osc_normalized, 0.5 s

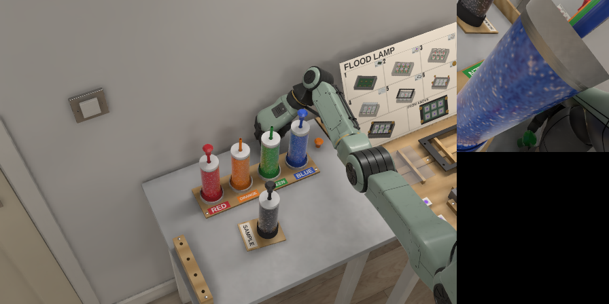R 802 178 31, 17 8 -98, -22 97 4, 13, tips 19 32 149, 21 75 150, 8 53 89, -13 48 79. Camera -217 495 1339, 60 -11 -79, -21 -98 -2

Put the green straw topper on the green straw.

[0.001, 0.001, 0.099, 0.000, 0.000, 0.000, 1.00, 0.001, 0.010, 0.003, 0.001, -0.010, -0.002, 0.001, 0.001, -0.037, 0.000, 0.004, -0.032]
